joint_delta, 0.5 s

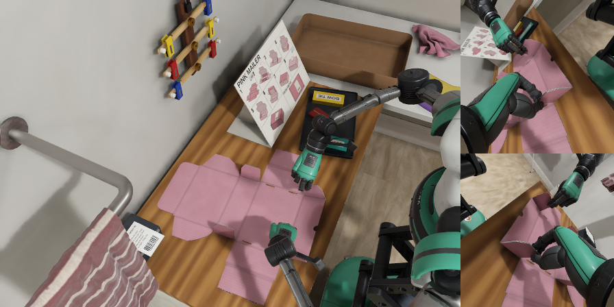R joints 54 58 -66 113 88 -55 -47, 413 -112 68, 12 1 -99, 3 100 1, 0, tips 16 40 124, 26 52 125, 7 53 124, -10 42 56, -22 42 51. L joints 50 59 -61 113 87 -57 -48, 411 128 69, 13 1 -99, -4 100 0, 0, tips 16 -38 123, 23 -50 125, 8 -50 124, -10 -43 56, -22 -41 51. Torso joints 295. Base. Camera 323 652 1195, 26 -56 -79, -93 -38 -4

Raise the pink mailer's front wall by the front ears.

R549357500248627344437500t504531484i493484492m498488494r500500500l500500500 L572356477245623346444500t504472487i496516493m497511494r500499500l500500500 B500500500
